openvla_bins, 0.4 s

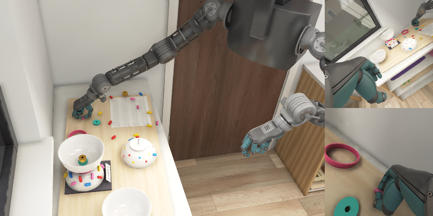R -401 53 1768, -6 77 63, -97 11 -23, 1, tips 18 34 106, 19 57 107, 6 43 73, -10 40 64. L 321 150 1219, -4 78 63, 98 -9 18, 40, tips 15 -19 125, 23 -74 125, 6 -74 125, -10 -40 66. Base. Camera 1183, 4 -78 -63

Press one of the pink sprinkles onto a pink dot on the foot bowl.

128 123 124 128 128 128 0 129 129 128 128 128 128 128 128 127 128 128 127 128 128 128 128 128 128 106 128 128 128 128 128 128 128 128 128 128 128 128 128 128 128
